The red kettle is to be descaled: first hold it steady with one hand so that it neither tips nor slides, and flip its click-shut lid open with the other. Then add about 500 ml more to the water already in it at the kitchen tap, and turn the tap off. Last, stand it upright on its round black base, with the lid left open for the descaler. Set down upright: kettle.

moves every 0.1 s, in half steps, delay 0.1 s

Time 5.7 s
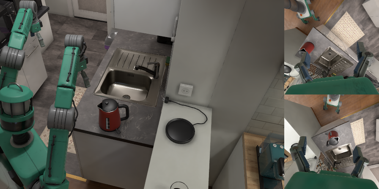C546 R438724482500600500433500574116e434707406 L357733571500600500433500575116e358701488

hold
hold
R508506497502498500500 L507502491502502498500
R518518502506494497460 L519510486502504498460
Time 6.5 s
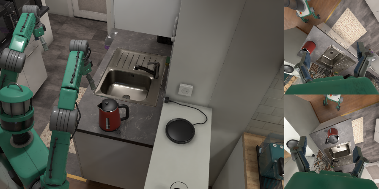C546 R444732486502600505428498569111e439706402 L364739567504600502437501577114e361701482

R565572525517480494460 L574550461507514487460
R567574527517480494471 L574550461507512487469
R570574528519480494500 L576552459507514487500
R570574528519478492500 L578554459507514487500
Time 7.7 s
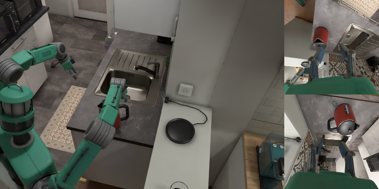C546 R488782505503590543404490527046e474721398 L414775544532594509464503593045e361699465

R537584526521476492500 L578552459505514487500e500502540
R521590524523476491500 L574550460505514487500e510506539
R506590521523476491500 L572550462506514485500e520512536
R498588520523474491500 L572550464506514485500
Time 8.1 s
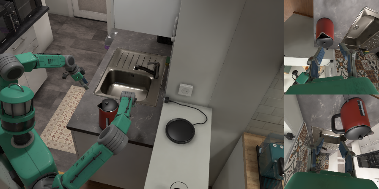C546 R497801512499583556401493509046e486733399 L432787535542591509475502597045e361700470

R494582519521476492500 L567544466505512487500
R494574517519480494500 L559538469505510489500
R495554513514484496500 L542528477503508492500
R497532506510490497500 L523514487501506494500
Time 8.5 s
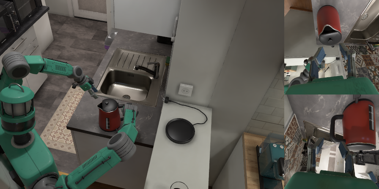C546 R497820516492573568400498491046e494748401 L447798528550586508484500599045e366703477

R496510502 L508502495
R494500499
hold
hold
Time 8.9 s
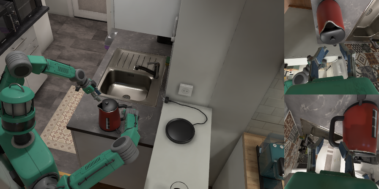C546 R497824517490570570401500486046e497753401 L450800526552585508486500599045e366703480

hold
hold
R496496498 L498496498
R494494497
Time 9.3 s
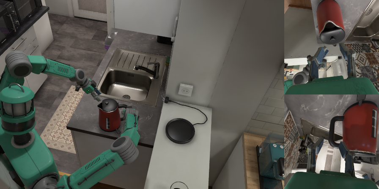C546 R497824517490571570401500486046e497753401 L450800526552585507486500599045e366703480

hold
R498496498 L496496498
hold
hold
R497504506 L500500500
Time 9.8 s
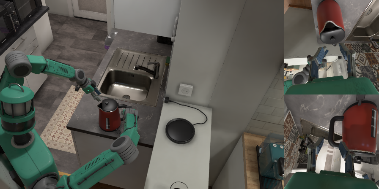C546 R497824517490571570401500486046e497752401 L450800526552585507486500599045e366703480

R496512517 L504504500
R493524531 L508514501
R495534541 L513520505
R493540545 L515524504
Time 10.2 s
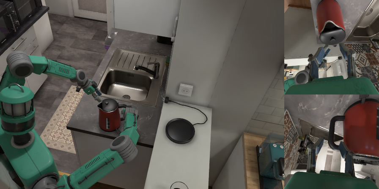C546 R496828522490571570401500486046e496756404 L451802526552585507486500599045e368704481

R493540543 L513524505
R492536537500500498500 L513522505500500498500
R491528531 L512520503
R495518523 L508514501
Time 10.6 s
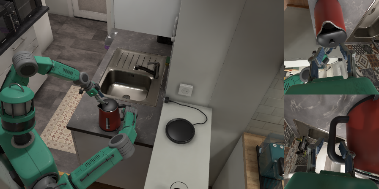C546 R495837531490571570401500486046e492766414 L455808528553585507486500599045e371707486

R495512513502500500460 L506508499
R498504502502500500460 L504506498
R498498496500500500460 L506508497
L508510499
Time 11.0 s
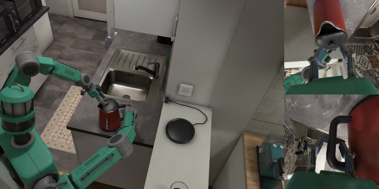C546 R495840534490571570401500486046e491771417 L457811528553585507486500599045e373709488

R498496498500500500460 L510514499
L510518499
L510518501
L508514501
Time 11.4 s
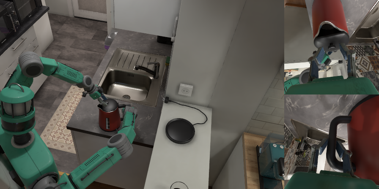C546 R495840534490571570401500486024e491771417 L459815529553585507486500599045e376712490

L506508499e520514502
L502502498
hold
hold
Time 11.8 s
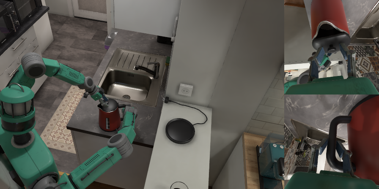C546 R495840534490571570401500486024e490771417 L461817529553585507486500599045e378713491

L498496500500500500460
L498496500500500500460
L498498498500500500460
L498498498500500500460
L498498498500500500475
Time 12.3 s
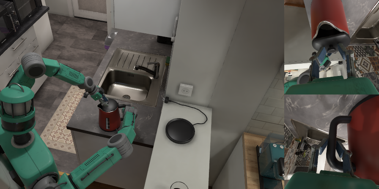C546 R495840534490571570401500486024e490771417 L460817529553585507486500599025e378713491

hold
hold
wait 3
Le501506510
Le493506525
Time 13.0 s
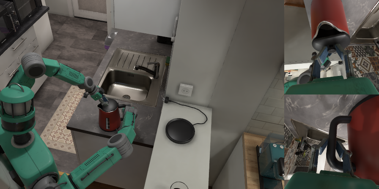C546 R495840534490571570401500486024e491771417 L460817529553585507486500599022e378713491

Le490506535
Le488506536
Le490508533
Le490510533
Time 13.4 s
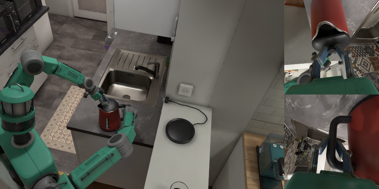C546 R495840534490571570401500486024e491771417 L461817529552585507486500599022e375713497

Le491510531
Le491510529
Le491512529
Le493512529
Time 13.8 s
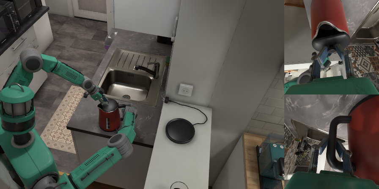C546 R495840534490571570401500486024e491771417 L461817529553585507486500599022e372714502

Le493512529
Le493512527
L500492498500500502500
L504486498500500504500
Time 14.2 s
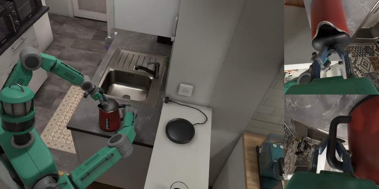C546 R495840534490571570401500486024e491771417 L461817529552585507486500599022e369715506

L508476499499500506500e506504503
L514468500499500508500e508506503
L520464502499500510500e518508496
L528462503499500512500
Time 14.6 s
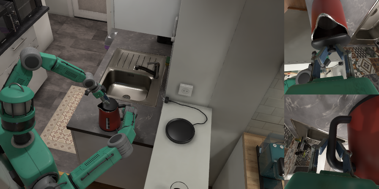C546 R495840534490571570401500486024e491771417 L463812529547588506486500599022e370715506

L535464504499500512500
L539468504498500514500
L543474503498500514500
L547478505501500510500
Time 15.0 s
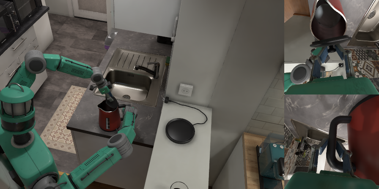C546 R495840534490571570401500486024e491771417 L470806530535594504486501599023e376718504

R498496496 L547484505501500510500
L543490503499500510500
L532496502499500508500e543550509
L524496501501500506500e535546510
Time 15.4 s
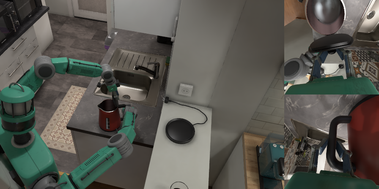C546 R495840534490571570401500486024e490771417 L479803532527596504486500599022e386725502

L512496499500500504500e523532505
hold
hold
L498494496500500498523
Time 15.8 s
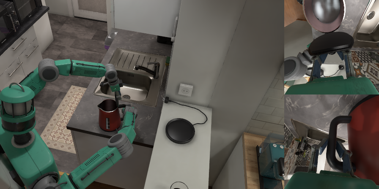C546 R495840534490571570401500486024e491771417 L482804532524597504486500599022e390730503

hold
hold
hold
hold
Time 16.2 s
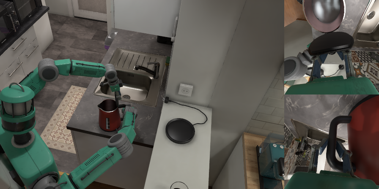C546 R495840534490571570401500486024e491770417 L482803532524597503486500599026e389730503

L498498498
hold
Le502518522
Le494524539
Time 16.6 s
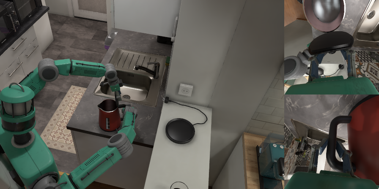C546 R495840534490571570401500486024e491771417 L482803532525597503486500599045e389730503

L496498498e493528545
Le493530545
L498498496e495534545
Le497538543
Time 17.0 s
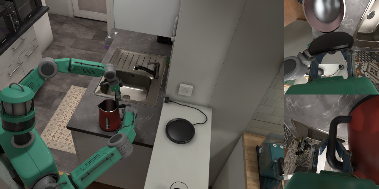C546 R495840534490571570401500486024e491771417 L482803532525597503486500599045e386733511

Le498542540
Le500546540
Le502548538
L496490496e503534524
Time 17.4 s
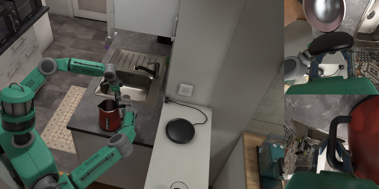C546 R495840534490571570401500486024e491771417 L482803532524597503486500599045e384740520

L494480497e503514508
L489464495e500496498
L485450496e495486494
L479448494502494496500e484478500
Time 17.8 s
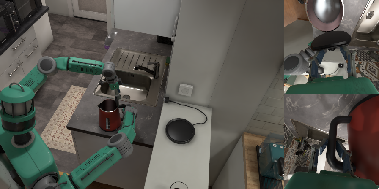C546 R495840534490571570401500486024e491770417 L480798532525597503486500599045e382741523

L473456493503486492500
L467466492505478487500
L463476494504472485500
L461484492504468485500
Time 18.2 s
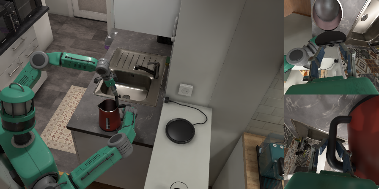C546 R495840534490571570401500486024e491770417 L474790531531595509473499596045e374733524

L463492492502468486500
L469500491500468486500
L473512491499468488500e483482492
L477520491497466490500e493486491
